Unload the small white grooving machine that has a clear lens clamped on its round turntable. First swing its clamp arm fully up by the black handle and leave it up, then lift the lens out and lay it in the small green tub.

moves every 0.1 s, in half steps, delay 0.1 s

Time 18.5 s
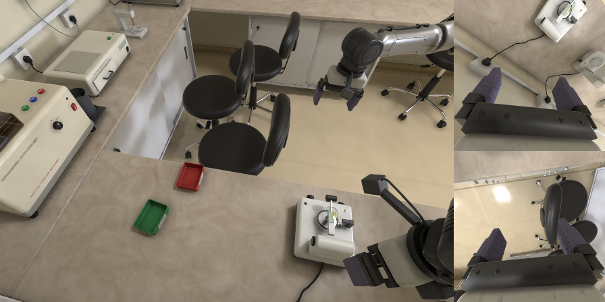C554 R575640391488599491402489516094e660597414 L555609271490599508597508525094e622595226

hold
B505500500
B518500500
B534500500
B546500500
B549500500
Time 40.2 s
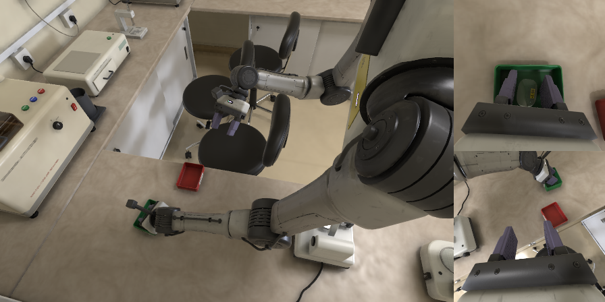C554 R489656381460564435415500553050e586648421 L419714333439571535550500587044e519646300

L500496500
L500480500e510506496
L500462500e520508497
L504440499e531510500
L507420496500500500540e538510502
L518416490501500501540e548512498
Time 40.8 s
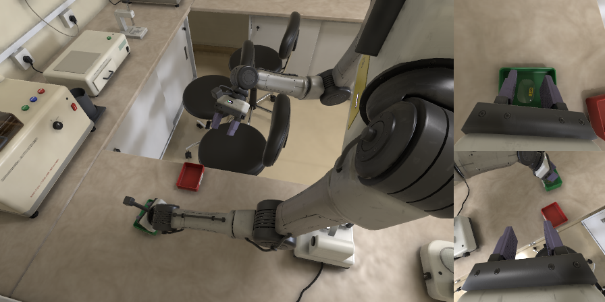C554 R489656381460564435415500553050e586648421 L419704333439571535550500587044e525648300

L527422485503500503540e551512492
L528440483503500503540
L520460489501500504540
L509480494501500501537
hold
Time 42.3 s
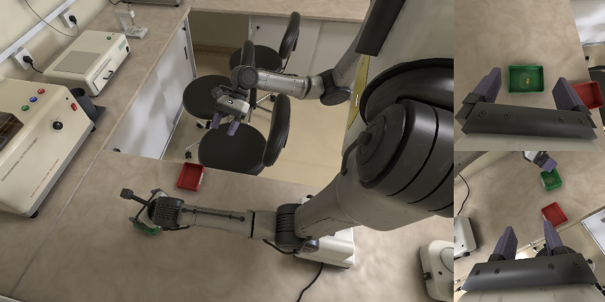C554 R489656381460564435415500553050e586648421 L425687329437569536550500587094e535650299

done
